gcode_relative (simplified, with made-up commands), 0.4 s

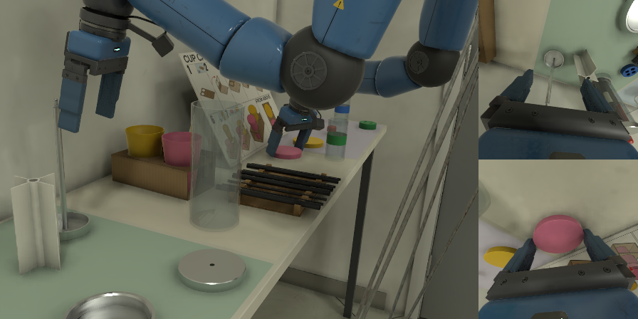R 467 -403 18, 31 -14 -94, 43 90 1, 94. L 541 238 207, 22 6 -97, -26 97 0, 94. Base. Camera 30 747 362, 43 -85 -30, -89 -46 4

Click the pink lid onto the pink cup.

T1 G91 G1 X0.4 Y0.2 Z-0.6 A0.0 B0.0 C0.0 S88.8
